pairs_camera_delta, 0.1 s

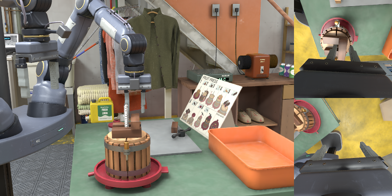R -274 -24 874, 2 98 22, -34 21 -92, 110. L -40 39 1167, 2 98 22, 100 -3 4, 40. Base. Camera 1314, -2 -98 -22

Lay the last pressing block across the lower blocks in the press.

R: position x=+0 y=+0 z=+0 rotation rx=-0.1 ry=+0.0 rz=+0.0 | L: position x=+13 y=-14 z=+28 rotation rx=+0.1 ry=+0.7 rz=+0.2 | base forward=+0 left=+0 turn_left=+0.0
